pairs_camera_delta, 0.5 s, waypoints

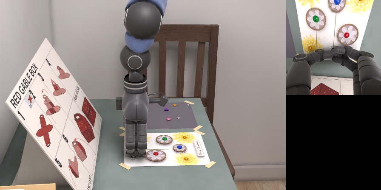R -21 146 1161, -1 91 42, 6 42 -90, 0, tips 0 -12 159, 15 11 161, -15 7 159. Base. Camera 1426, 1 -91 -42

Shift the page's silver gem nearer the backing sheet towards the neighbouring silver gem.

position x=+0 y=+2 z=+1 rotation rx=-0.1 ry=+0.0 rz=-0.1 grip=+1 thumb thumb_x=+0 thumb_y=+2 thumb_z=-1 index index_x=+0 index_y=-5 index_z=-3 middle middle_x=+0 middle_y=+0 middle_z=+0 | base forward=+0 left=+0 turn_left=+0.0
